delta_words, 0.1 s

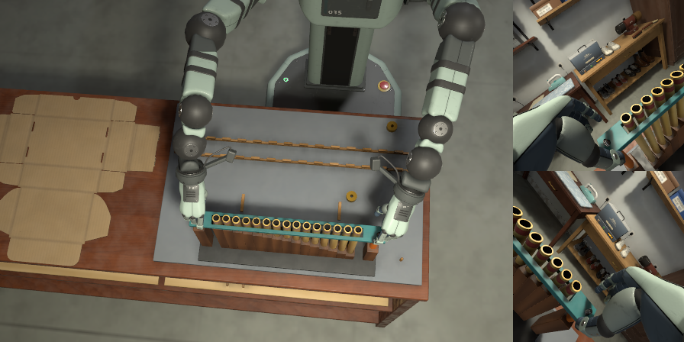R -195 1391 394, -1 100 -3, -6 -3 -100, 29, tips 13 11 105, 13 68 105, 6 36 62, -8 34 55. L 197 1389 353, -31 95 0, 15 5 99, 36, tips 13 -4 105, 13 -69 106, 6 -37 62, -8 -34 56. Base. Camera 1664, -5 94 33, 100 5 0

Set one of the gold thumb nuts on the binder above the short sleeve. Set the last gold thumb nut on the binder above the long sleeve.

R right 20 up 9 away 25 ccw 11 tipleft 1 close 5t500503500i500497500m499500500r500500500 L left 2 down 4 away 43 cw 3 tipright 1 close 7t500495499i500503499m500500500r500500500
